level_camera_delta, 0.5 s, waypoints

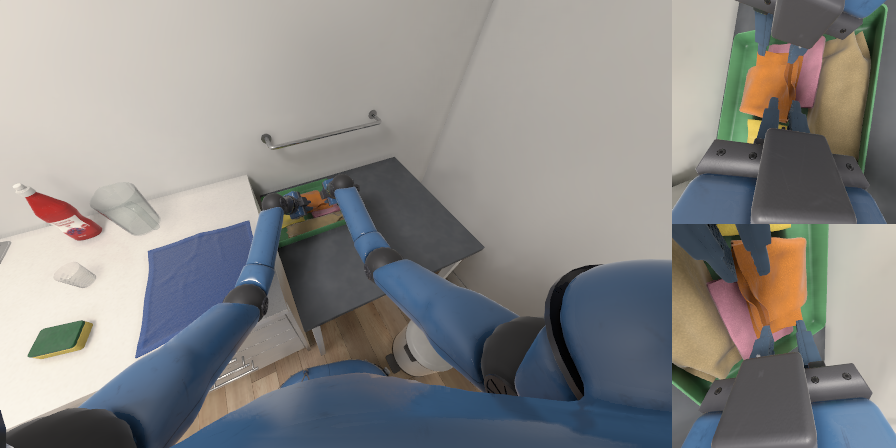R -42 688 688, -28 78 56, -32 -62 71, 34. L -116 686 629, 37 70 61, 35 51 -79, 18. Base. Head -10 52. Camera 1541, 0 79 61, 100 0 0

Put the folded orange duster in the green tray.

R500500500 L502486496500500500500 B500500500
